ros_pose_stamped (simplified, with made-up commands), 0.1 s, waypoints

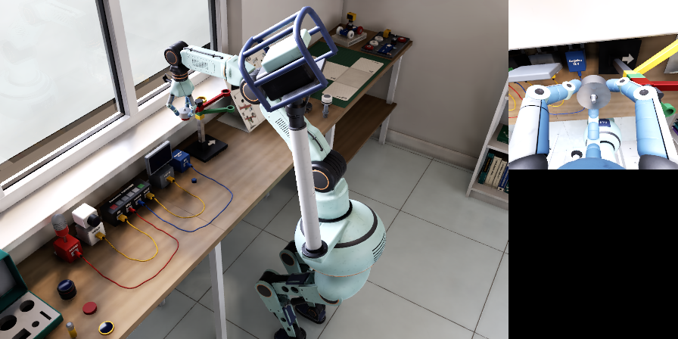R 584 19 249, 0 -1 -100, -58 -82 1, 41, tips 0 -28 145, 25 15 146, -25 15 145. Base. Camera -576 1255 1309, 43 -65 -63, -83 -55 0
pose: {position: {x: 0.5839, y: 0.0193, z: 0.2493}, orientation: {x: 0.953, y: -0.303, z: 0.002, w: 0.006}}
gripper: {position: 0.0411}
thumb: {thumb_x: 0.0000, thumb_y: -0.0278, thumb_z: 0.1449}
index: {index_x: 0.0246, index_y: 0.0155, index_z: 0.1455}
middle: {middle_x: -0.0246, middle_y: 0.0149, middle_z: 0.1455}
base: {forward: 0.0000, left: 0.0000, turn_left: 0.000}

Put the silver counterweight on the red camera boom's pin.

pose: {position: {x: 0.5840, y: 0.0193, z: 0.2483}, orientation: {x: 0.952, y: -0.307, z: 0.004, w: 0.006}}
gripper: {position: 0.0261}
thumb: {thumb_x: 0.0000, thumb_y: -0.0178, thumb_z: 0.1409}
index: {index_x: 0.0096, index_y: 0.0075, index_z: 0.1395}
middle: {middle_x: -0.0106, middle_y: 0.0069, middle_z: 0.1395}
base: {forward: -0.0004, left: -0.0003, turn_left: 0.000}
